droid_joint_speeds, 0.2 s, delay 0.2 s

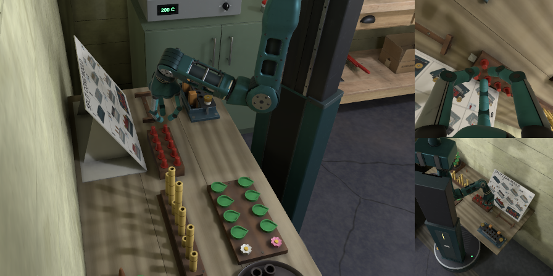R joints 57 -6 114 -32 -84 -127, 202 -283 921, 0 0 -100, 40 92 0, 20, tips 0 -19 153, 15 9 153, -16 9 152. Torso joints 811. Base. Camera 910 544 1741, -57 -51 -64, -70 71 6

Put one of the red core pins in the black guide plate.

[0.01, -0.03, -0.22, -0.01, 0.22, 0.13, 0.87, 0.000, 0.000, 0.000, 0.000, 0.000, 0.000, 0.000, 0.000, 0.000, 0.000, 0.000, 0.000, 0.00]
